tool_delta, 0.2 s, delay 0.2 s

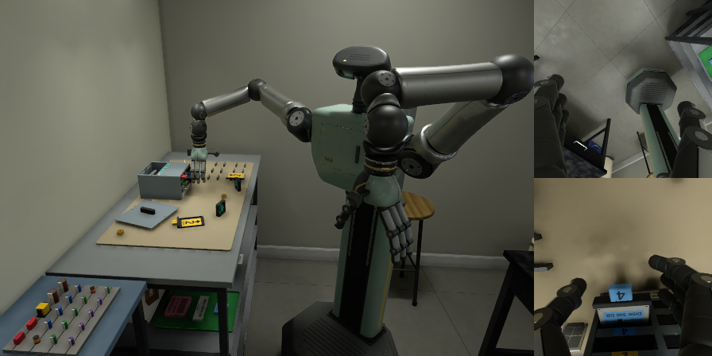R -301 636 1537, 0 100 0, -6 0 -100, 87, tips 0 -53 145, 23 38 146, 0 52 147, -23 51 147. L 220 388 624, 0 100 0, -66 0 75, 126, tips 0 76 145, 23 -74 147, 0 -74 147, -23 -74 147. Base. Camera 718, 1 39 92, 100 -2 0

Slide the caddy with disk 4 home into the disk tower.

R541463499500500500498t500501500i500513500m500498500r500500500 L498499499500500500500 B500500500
